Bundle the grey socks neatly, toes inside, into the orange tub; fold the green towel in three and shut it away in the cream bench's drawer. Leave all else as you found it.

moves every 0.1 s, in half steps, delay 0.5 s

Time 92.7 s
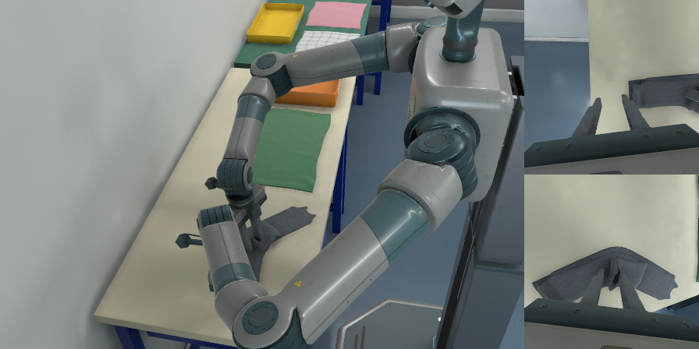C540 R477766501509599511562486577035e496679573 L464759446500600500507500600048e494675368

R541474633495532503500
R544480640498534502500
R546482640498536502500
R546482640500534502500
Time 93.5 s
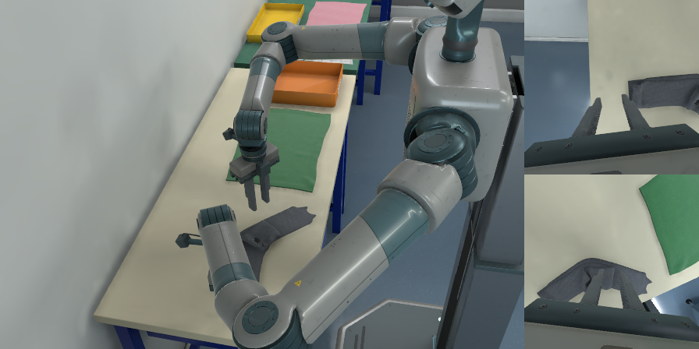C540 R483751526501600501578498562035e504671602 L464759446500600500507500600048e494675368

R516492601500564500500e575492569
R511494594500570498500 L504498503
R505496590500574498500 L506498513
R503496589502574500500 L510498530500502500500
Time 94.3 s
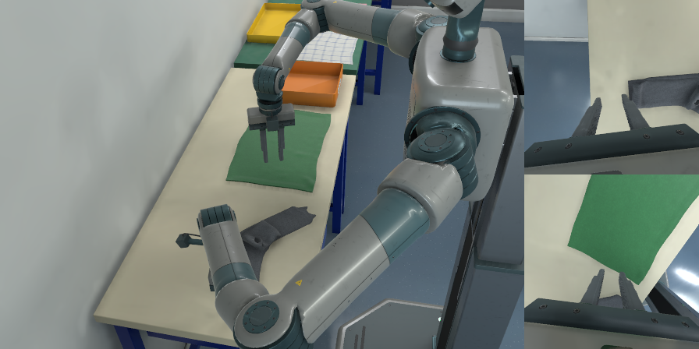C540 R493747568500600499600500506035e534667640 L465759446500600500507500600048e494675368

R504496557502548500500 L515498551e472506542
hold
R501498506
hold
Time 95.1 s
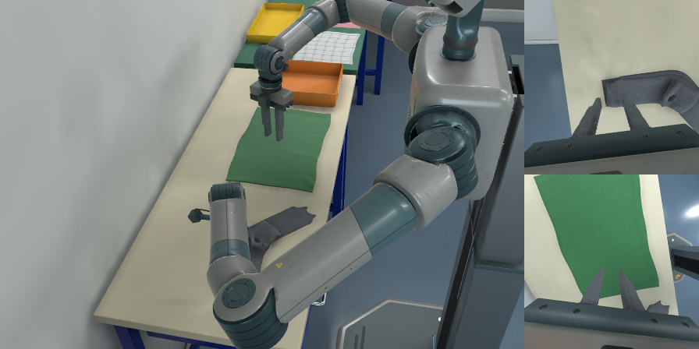C540 R493747593500600500578500438035e554666652 L469759464500600500511500599048e485678381

R525504411500450500500e447504472
R534508378500432500500
R537506370500426500500
R539508370500426500500
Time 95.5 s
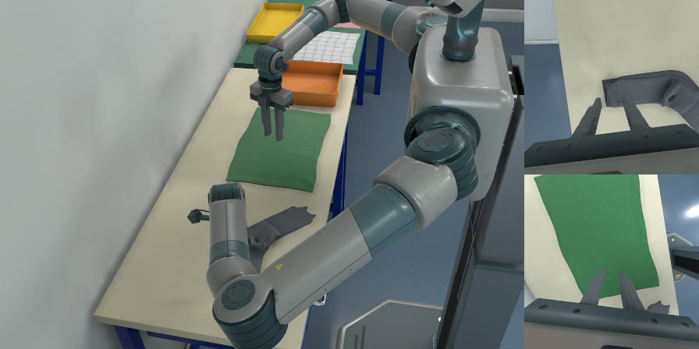C540 R493747593500600500578500437035e554666652 L469759464500600500511500599048e485678381

R539508372500426500500
R539508372500426500500
R538510374498426500500e409516416
R537518382498432500500
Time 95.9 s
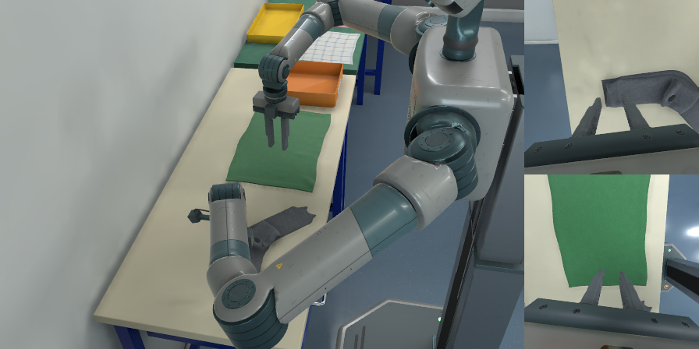C540 R497748579500600500593500463035e547667648 L469759464500600500511500599048e485678381

R538528390498440500500
R538540403500448500500
R536546416500456500500
R526534447500470500500
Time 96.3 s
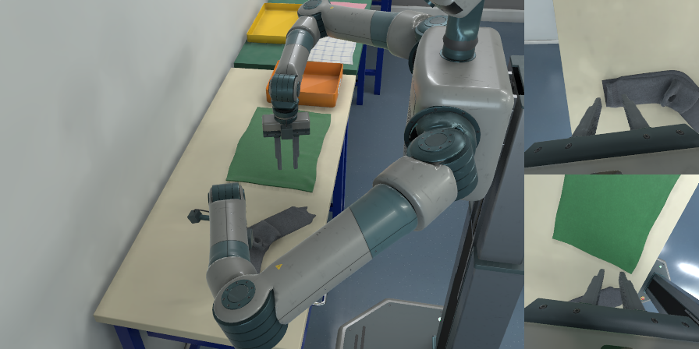C540 R504749556500600501600500508035e532670637 L469759464500600500511500599048e485678381

R516516476498486500500
R507504495
R504500501
hold
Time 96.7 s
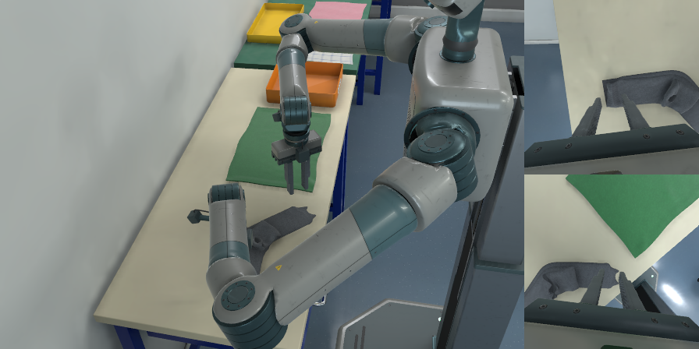C540 R510755537500600500590500543035e517675622 L469759463500600500511500599048e485678381

R502504500
R503532496500502500500
R503562494
R503572494500502500500
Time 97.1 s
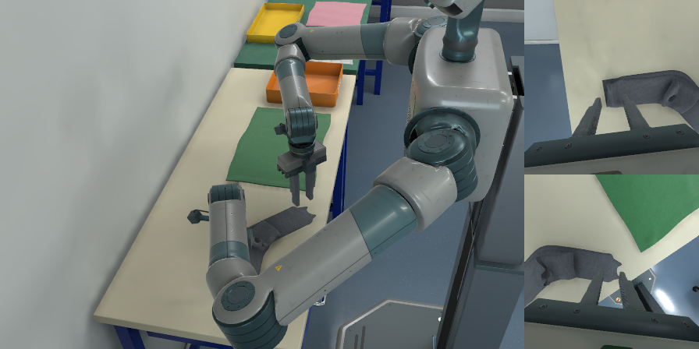C540 R512758532500600500586500552035e514679615 L469759463500600500511500599048e485678381

R503560496
R504536501
hold
R502502502500500502497
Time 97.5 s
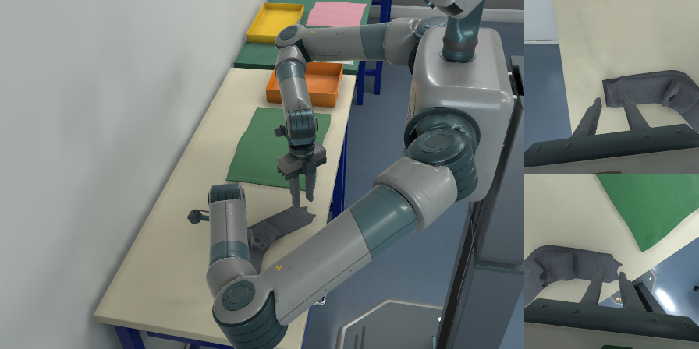C540 R512762531500600500586500551035e514681615 L469759463500600500511500599048e485678381

R502504500500500500509
hold
R504502503500500498490
hold
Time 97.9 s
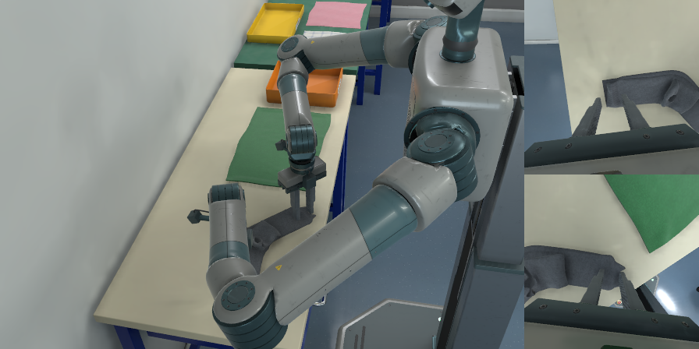C540 R512771530500600500586500551035e516688614 L469759463500600500511500599048e485678381

hold
R504502501500502500506
hold
hold
R502502502
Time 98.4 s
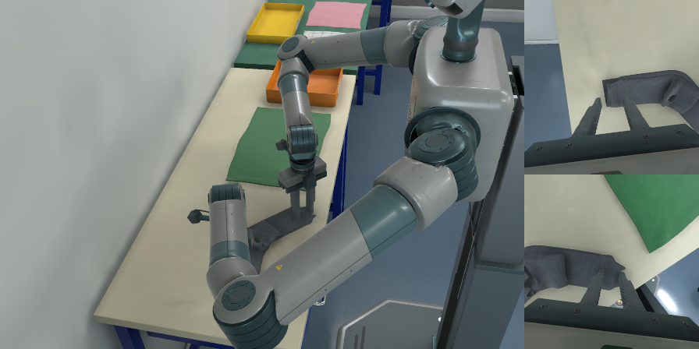C540 R512771530500600500586500551035e516688614 L469759463500600500511500599048e485678381

hold
hold
R502504502502500500490
R502504502502500500490e495494495
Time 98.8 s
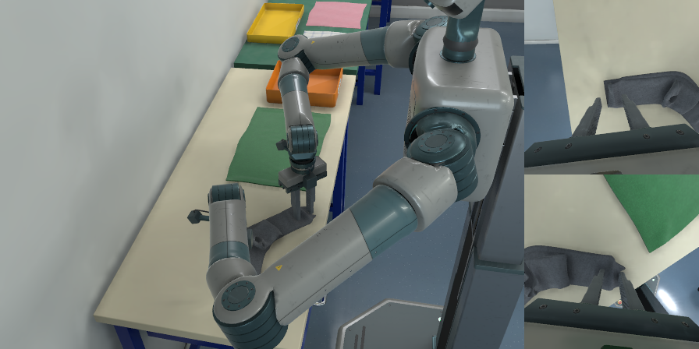C540 R512771530500600499586501550034e516688614 L469759463500600500511500599048e485678381

R502504502500500500490
R502504502500500498490
R504504503500500498490
R504504503500500498493
R504504503500500500493
hold
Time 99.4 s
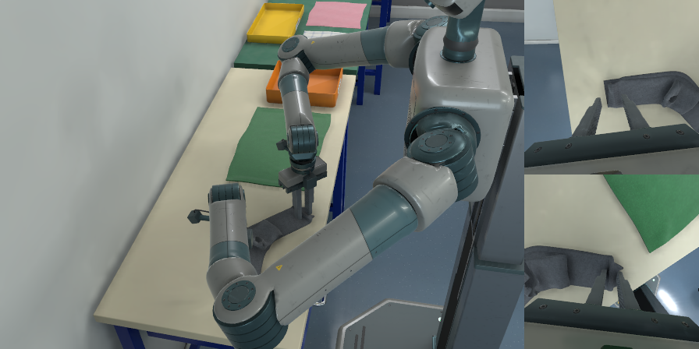C540 R512771530499600500586501550024e516688614 L469759463500600500511500599048e485678381

hold
hold
hold
hold
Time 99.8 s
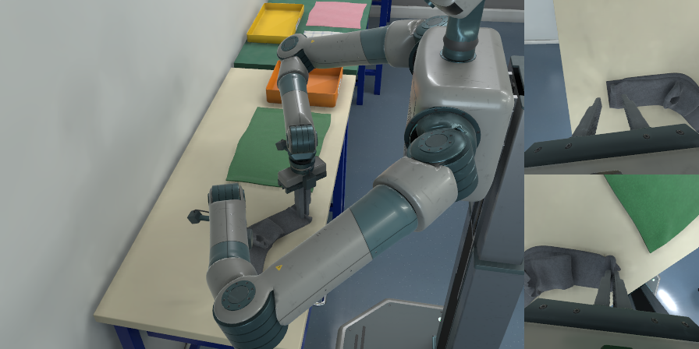C540 R512771530500600500586501550006e515687614 L469759463500600500511500599048e485678381

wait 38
R504504503
hold
hold
R504502503
hold
hold
R496476497500498498500
R489450490500494498500
R477430480502492498500
R466426471502488498500
R451434459505484495500
R439442449505478493500
